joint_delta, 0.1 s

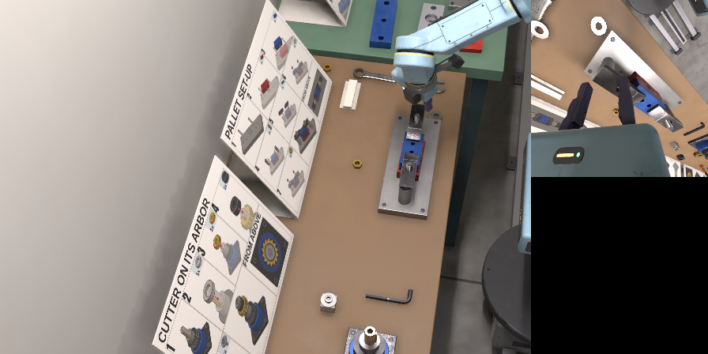R joints 10 14 25 108 -36 86 -58, 443 55 123, -18 -13 -97, -79 61 7, 41. Torso joints 445. Base. Camera 419 1350 1617, 19 -56 -81, -97 -22 -7

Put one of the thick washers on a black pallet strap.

R523510456482569526636500 B500500500
